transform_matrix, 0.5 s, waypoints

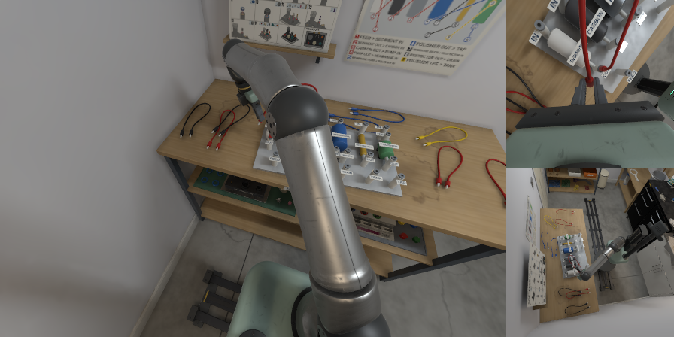R 567 335 950, 5 -34 -94, -71 -67 21, 14. Base. Camera 2 174 1422, 56 19 -80, 32 -95 0
matrix: 0.700 -0.712 0.052 0.567 -0.658 -0.671 -0.342 0.335 0.278 0.205 -0.938 0.950; gripper: 0.014
base: 0.000 0.000 0.000

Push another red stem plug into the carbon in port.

matrix: 0.476 -0.781 0.404 0.680 -0.552 -0.623 -0.554 0.247 0.685 0.040 -0.728 0.985; gripper: 0.000
